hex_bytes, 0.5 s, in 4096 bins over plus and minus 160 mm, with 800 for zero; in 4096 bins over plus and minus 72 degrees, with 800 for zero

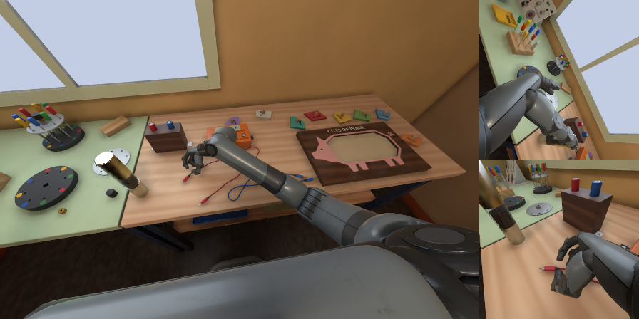R -202 556 354, -36 77 -52, -69 16 71, 8, tips 17 29 107, 25 64 109, 6 44 75, -13 40 67. L -551 243 114, 48 18 86, 83 -41 -38, 96, tips 17 13 122, 29 -106 123, 6 -107 125, -18 -107 121. Base. Head -9 53. Camera 601, 0 80 60, 100 0 0

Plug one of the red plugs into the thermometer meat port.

82A8619327B66AC7E8E8C800800800800800800800800800800800800800800800800800800000800800800800800800800800800800800800800800800800800
